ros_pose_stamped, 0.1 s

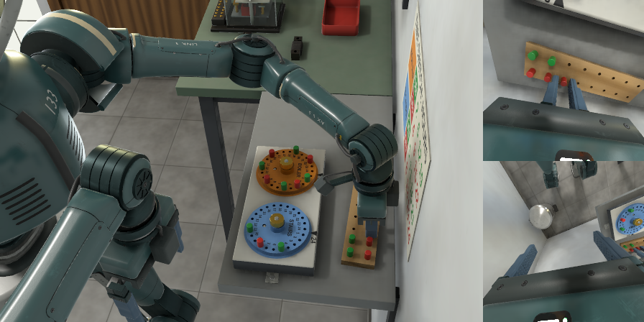R 344 -92 247, 0 0 -100, 0 100 0, 110. L 581 244 32, 6 1 -100, -19 98 0, 20. Base. Camera 653 -405 885, -31 62 -72, 93 36 -9
right_pose: {position: {x: 0.3439, y: -0.0919, z: 0.2469}, orientation: {x: 0.000, y: 1.000, z: 0.000, w: 0.000}}
right_gripper: {position: 0.1100}
left_pose: {position: {x: 0.5809, y: 0.2440, z: 0.0322}, orientation: {x: -0.095, y: 0.995, z: 0.004, w: 0.031}}
left_gripper: {position: 0.0199}
base: {forward: 0.0000, left: 0.0000, turn_left: 0.000}

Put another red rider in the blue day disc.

right_pose: {position: {x: 0.3437, y: -0.0922, z: 0.2470}, orientation: {x: 0.000, y: 1.000, z: 0.000, w: 0.000}}
left_pose: {position: {x: 0.5809, y: 0.2440, z: 0.0292}, orientation: {x: -0.096, y: 0.995, z: 0.004, w: 0.032}}
base: {forward: -0.0001, left: 0.0000, turn_left: 0.000}
